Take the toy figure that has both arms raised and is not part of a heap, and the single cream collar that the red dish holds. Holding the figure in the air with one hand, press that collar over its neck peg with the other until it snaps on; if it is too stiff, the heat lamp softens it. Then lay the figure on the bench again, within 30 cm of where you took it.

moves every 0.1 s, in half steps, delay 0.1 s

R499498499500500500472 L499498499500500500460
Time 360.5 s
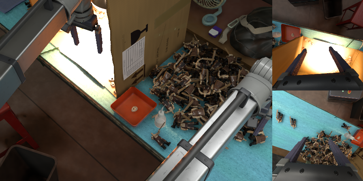C555 R570708362500600500409500542080e553645343 L455708439500600500409500542080e444645416

R493498501503504503500 L499498490503500497460
R483496502507508507500 L497498476507502493460
R471496504511516512500 L498496456512504489500
R460492506515524516500 L501492441519508486460
R453490507519528521500 L505490437522508483467
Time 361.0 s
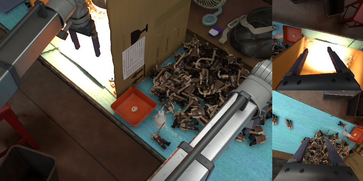C555 R565708363493599507414490551052e552645340 L455708432507599508410502544060e440645404

R450486507518528524500 L508486440524508482500
R450484507517526525500 L513484446522508483500
R451482508515526526500 L519482449522508483500
R451478508514526528500 L524478455522508483500
R451476508511526528500 L526474460522506483500
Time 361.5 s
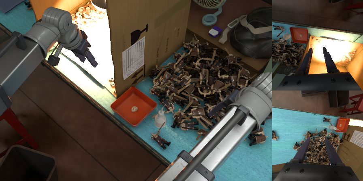C555 R553704365475594525434465566052e550646332 L459704418523594527414506551036e433646379

R451472508511526528500 L532472466524506484500
R451470508512526529500 L537470470524508484500
R451466508511524530500 L543466476525508483500
R451464508509522532500 L547464480525506483500
R453462510509522532500 L552462486524506484500
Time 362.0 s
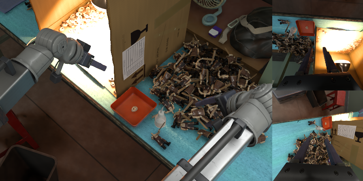C555 R540697367459582540461445574052e548645325 L469697411537582544419506558036e433645362

R453458510508522533500 L554460492525506486500
R451456508506522534500 L560456495526506485500
R451454508506520534500 L564454499526506485500
R450450507506518534500 L569452505526506485500
R451450508505518536500 L574450511525506486500
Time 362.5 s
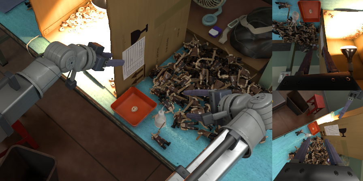C555 R528686370446565554493433574052e544645319 L485686410549565558422503563036e439645354

R457454509504514531500 L569454514523504487500
R466462506504510526500 L554462513518504490500
R477474504503506516500 L534474508512502492500
R490486501501504507500 L514486504
hold
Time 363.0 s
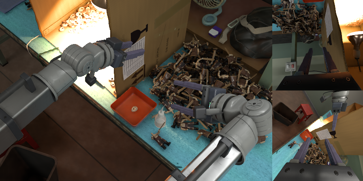C555 R521679371440553560512432573052e540645316 L497679412555553564424500565036e446645353

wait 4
R497498500 L497498500
hold
L497498500
hold
hold
hold
R500502500 L497504500
R500512500e501514501 L499512499e500514500
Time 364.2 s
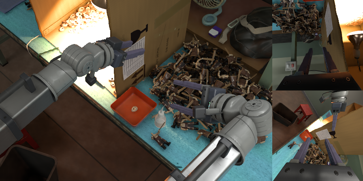C555 R521679371440553560513432573052e540646316 L496679413555553564424500565036e446646353

R497522500e500524500 L500522500e500524500
R497532500e500534500 L500532500e500534500
R497540500e500540500 L499540501e500540500
R500548500e501546501 L497548500e501546501
R500556500e500548503 L499556499e503548503
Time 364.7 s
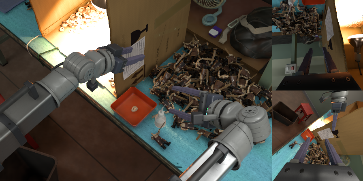C555 R521688371440553560512432573052e540654316 L496688413555553564424500565036e446654353

R500558500e498548504 L500558500e504548504
R499554499e499546501 L500556500e503546503
R499550499e500546500 L499550499e501546501
R499548499e500546500 L499548499e500546500
R500550500e501546501 L500552500e501546501
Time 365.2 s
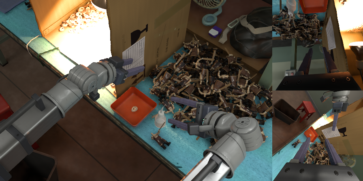C555 R521701371441554559512433573052e540667316 L497701412555554564424500565036e446667353

R500552500e500546503 L499552501e501546501
R499552501e500546503 L497552500e500546500
R497550500e499546501 L497550500e500546500
R499550499e500546500 L499550499e500546500
R499550499e500546500 L500550500e501546501
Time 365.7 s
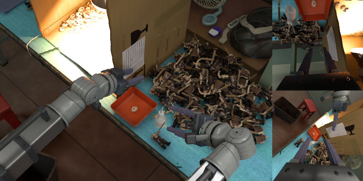C555 R521714371441555559512433573052e540680317 L496714413555554564424500565036e446680353

R500550500e501546501 L500550500e501546501
R500552500e501546501 L500552500e501546501
R500550500e501548501 L499552499e500548500
R499550499e500548500 L499552499e500548500
R499550499e500546500 L499550499e500546500
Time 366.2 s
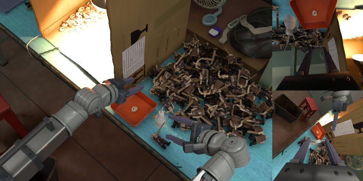C555 R521726371441554559512433573052e540692317 L497726412555555564424500565036e446692353

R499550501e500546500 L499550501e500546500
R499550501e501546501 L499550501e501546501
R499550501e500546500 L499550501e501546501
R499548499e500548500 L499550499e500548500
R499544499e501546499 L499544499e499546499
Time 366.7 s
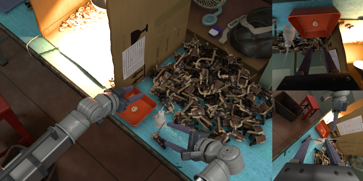C555 R521739371441554559512433573052e540704317 L496739413555554564424500565036e446704353

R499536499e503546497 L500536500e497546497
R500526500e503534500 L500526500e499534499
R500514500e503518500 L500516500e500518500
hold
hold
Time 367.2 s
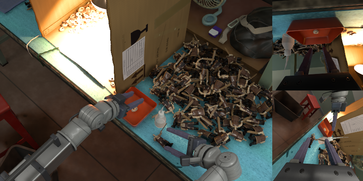C555 R521745371440553560513432572052e540712316 L497745413555553564424500565036e446712353

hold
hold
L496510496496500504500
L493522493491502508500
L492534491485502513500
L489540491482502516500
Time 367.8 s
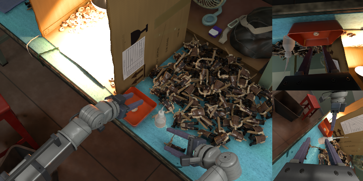C555 R521745371440553560513432572052e540712316 L496748412553558562424500566036e447712354

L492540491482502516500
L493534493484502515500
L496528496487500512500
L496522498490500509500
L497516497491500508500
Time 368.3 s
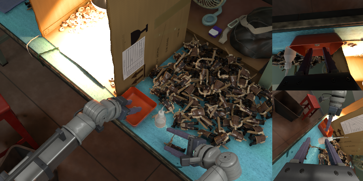C555 R521745371440553560513432572052e540712316 L494757410546572552425500566036e450712358

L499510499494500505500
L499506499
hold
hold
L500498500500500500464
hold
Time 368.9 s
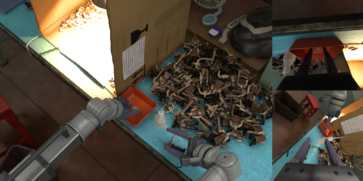C555 R521745371440553560513432572052e540712316 L494759410543576549425500566036e451712360

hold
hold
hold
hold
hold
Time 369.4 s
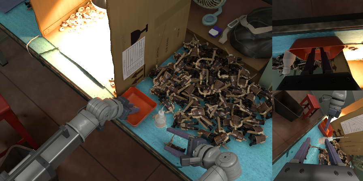C555 R521745371440553560513432572052e540712316 L494759410543576549425500566018e451712360

hold
R507496493500496503500 L495490497503500495500
R516494488497494505500 L489478491509498489500
R524492484494496511500 L481464485515498484500
R525492483488498513500 L476454482518496478500
R524494484486500515500 L466442480521496473500
R519496488485500513500 L456434480524494470500
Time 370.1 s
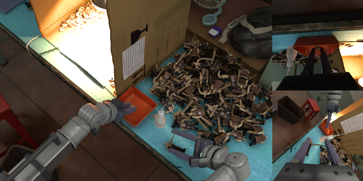C555 R526744368434551555516438577052e549712317 L490752407551564557424503565018e441712350

R516496491485502513500 L443430487523494469500
R515498492484504512500 L431430497520494469500
R510498494484506512500 L420438518516492470500
R509498495485508510500 L415450540510492475500
R509500495485508510500 L422468566504494480500
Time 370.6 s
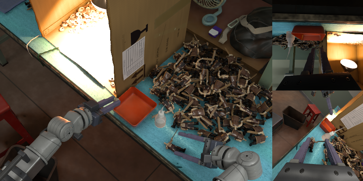C555 R530744366430551551525451583052e554712318 L474736407561539569422512561018e421712343

R507500496485508510500 L434482585498494486500
R507500499485508510500 L450494598494494490500
R506500498485508510500 L461502601492494494500
R506500498484508509500 L473506605492496497500
R506500498484508509500 L482508607492496497500
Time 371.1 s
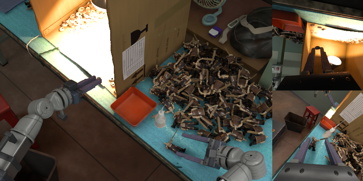C555 R532744365429551549535465587052e557712319 L460733429561535571421522557018e412712364

R506500498484508509500 L489510608493496498500
R504500499485508510500 L494510607493496498500
R504500499485510510500 L499508608493496498500
R504500499484510509500 L502508608493496498500
R503500497484510509500 L508506608494496500500
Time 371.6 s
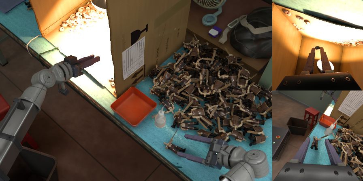C555 R533744365429552547544481588052e559712319 L458736457560538570420527553018e414712392

R501498499484510509500 L509504607494496500500
R501498499484510509500 L512504607494496500500
R503500500485508508500 L514504603494498500500
R501500499488506505500 L513502584496498498500
R501498499490506504500 L510500563
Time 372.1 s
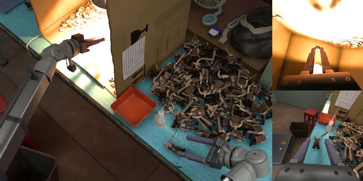C555 R534745365428552546552496585052e559712320 L461738484558542570419530550018e418712418

R499498499494504502500 L507498532
L501498510500498500500
hold
L500496497500500500500
hold
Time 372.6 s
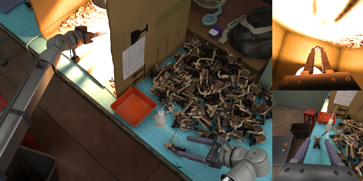C555 R534745365428553546554500584052e559712320 L462738490557542570418531548018e420712422

hold
R497508500498500494500
R493522504492500488500
R488534508490500482500
R487542509487500479500
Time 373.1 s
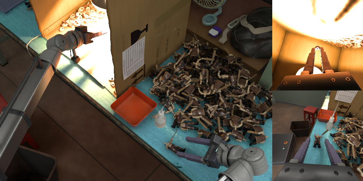C555 R533749365432560543554500584052e556712322 L462738490558542570418531549018e420712422

R487540506486500478500
R490536504487500479500
R493528504490500482500
R494522502492500485500
R496514504494500490500
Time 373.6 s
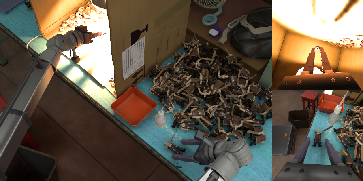C555 R531758367443574536554500584052e548712327 L462738490558542570418531549018e420712422

R497510500496500493500
hold
R499500499499500499500
hold
R499498501500500500460
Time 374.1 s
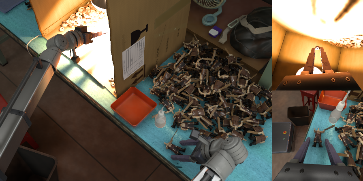C555 R530760367446576535554500584052e547712328 L462738490558542570418531549018e420712422

R499498499500500500460
R499498499500500500460
R499498499500500500460
R500498500500500500463
hold
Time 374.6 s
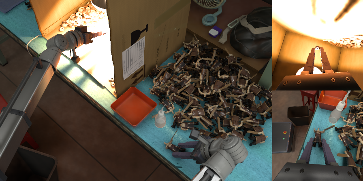C555 R530760367446576535554500584029e546712328 L462738490558542570418531549018e420712422

hold
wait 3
R499492499504500502500
R499486499510500505500
R499474499516498509500
R499464501522498513500
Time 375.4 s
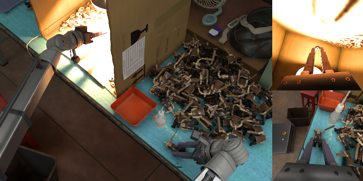C555 R530757367443573539553497585029e548712325 L462738490558542570418531549018e420712422

R497460503525498513500
R494460502525498510500
R494462502525498507500
R496462504527498506500
R494460505528498504500 L499498499
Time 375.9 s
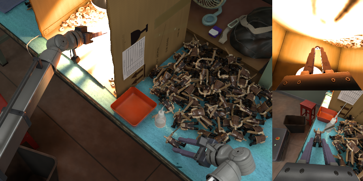C555 R529748368437558552552483583029e550712319 L462738490558542570418531549018e420712422

R493458507530500503500
R490460506528500502500
R490464506527502500500
R491466508526502499500
R491468508526502496500
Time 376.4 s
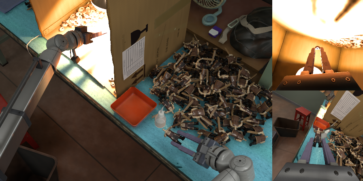C555 R527739370437544564553464577029e547712314 L462738490558542570418531549018e420712422

R490468509527504495500
R487466509527504492500
R487468509527504492500
R488470511526506490500
R487472512525506489500
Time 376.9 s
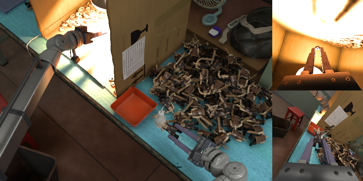C555 R524731373443531576552442563029e542712309 L462738490558542570418531548018e420712422

R485472510525506486500
R487474512523506487500
R488476511521508487500
R488478511519508486500
R485478510521508484500
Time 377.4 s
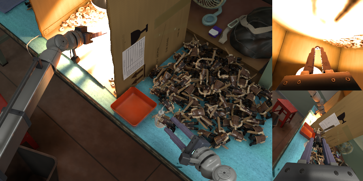C555 R521726376450523584547426548029e534712307 L462738490558542570418531549018e420712422

R487478512519508483500
R487478512521510481500
R487480512519510483500
R487480512518508481500
R489482512517508483500
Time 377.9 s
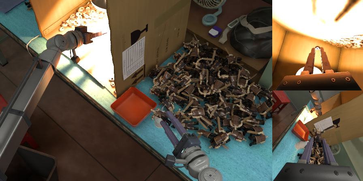C555 R518722379460515590537413531029e525712305 L462738490558542570418531548018e420712422

R491482511515510481500
R488482511517510480500
R488482511515510478500
R488482511515512478500
R488482511514512480500
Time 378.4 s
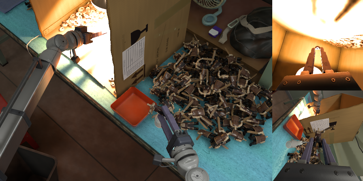C555 R515718382470509595523404516029e517712304 L462738490558542570418531548018e420712422

R490484509512510481500
R491484511512510481500
R492482509513512478500
R492482509513512478500
R491484508510510481500
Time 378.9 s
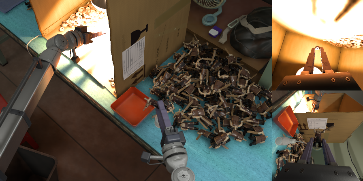C555 R513714385481503598506400504029e509712304 L462738490558542570418531548018e420712422

R494488505506508486500
R497492503505504493500
hold
hold
hold
L490496480497500497500
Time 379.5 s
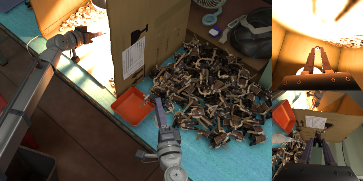C555 R512712386485501599499400501029e507712304 L462738490558542570418531549018e420712422

L479496455495502494500
L468494424494504490500
L465494403492504488500
L464492390490504485500
L467490388488504484500
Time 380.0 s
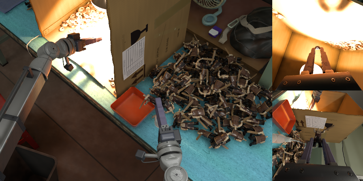C555 R512712386485501599499400501029e507712304 L456738474562541567422539548018e410712405

L475486388488506481500
L483484387489506478500
L493478386487506477500
L504476387487508474500
L518470388486510472500
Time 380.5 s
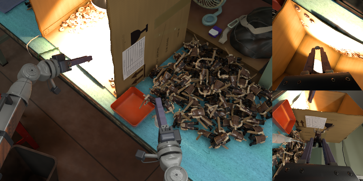C555 R512712386485501599499400501029e507712304 L451734445572535560433558546018e401712381

L528466390483510469500
L542462396482512468500
L551460404481514466500
L562460416479514468500
L570460425479514468500
